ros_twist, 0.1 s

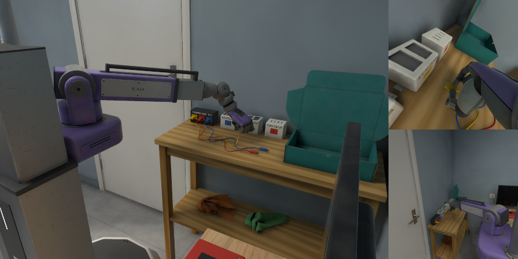R 588 -405 27, 21 8 -98, -1 -100 -8, 0, tips 18 35 104, 19 59 104, 7 32 70, -8 28 64, -17 31 57. Base. Camera -532 -838 531, 79 49 -38, 53 -85 -1

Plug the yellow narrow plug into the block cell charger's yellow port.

twist: {linear: {x: 0.000, y: 0.000, z: 0.000}, angular: {x: 0.00, y: 0.00, z: 0.00}}
gripper: {position: 0.000}
thumb: {thumb_x: 0.000, thumb_y: 0.000, thumb_z: 0.000}
index: {index_x: 0.000, index_y: 0.000, index_z: 0.000}
middle: {middle_x: 0.000, middle_y: 0.000, middle_z: 0.000}
ring: {ring_x: 0.000, ring_y: 0.000, ring_z: 0.000}
little: {little_x: 0.000, little_y: 0.000, little_z: 0.000}
cmd_vel: {linear: {x: 0.000, y: 0.000}, angular: {z: 0.00}}
